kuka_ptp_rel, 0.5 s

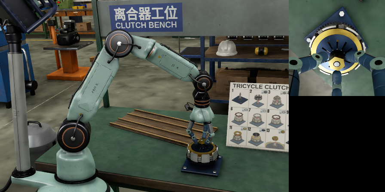R joints 62 21 100 11 55 -3, 219 -431 124, 0 0 -100, 41 -91 0, 37, tips 0 -26 147, 23 13 146, -23 13 147. Torso joints 205. Base. Camera -990 -679 772, 87 35 -34, 35 -93 -7

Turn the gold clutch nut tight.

PTP_REL {A1 -0.03, A2 0.10, A3 -0.15, A4 -0.25, A5 0.10, A6 -58.04}
GRIP(36.7)
